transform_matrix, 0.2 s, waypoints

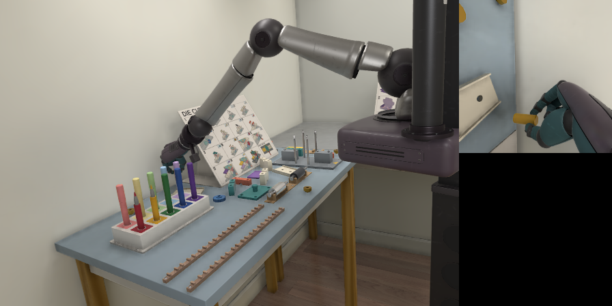R 749 289 68, 51 -34 -79, 56 83 0, 5, tips 15 32 124, 17 59 125, 7 44 68, -10 40 60, -21 40 55. Base. Camera -356 853 420, 78 -58 -25, -61 -78 -11
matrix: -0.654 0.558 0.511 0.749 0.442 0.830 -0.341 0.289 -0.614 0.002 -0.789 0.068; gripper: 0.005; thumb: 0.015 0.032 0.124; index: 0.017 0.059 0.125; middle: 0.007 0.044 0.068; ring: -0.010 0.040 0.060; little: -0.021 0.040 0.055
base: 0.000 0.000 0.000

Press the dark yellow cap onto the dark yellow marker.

matrix: -0.649 0.570 0.505 0.740 0.450 0.822 -0.350 0.297 -0.614 0.000 -0.789 0.123; gripper: 0.000; thumb: 0.016 0.042 0.121; index: 0.018 0.049 0.122; middle: 0.007 0.044 0.066; ring: -0.010 0.041 0.058; little: -0.021 0.040 0.054
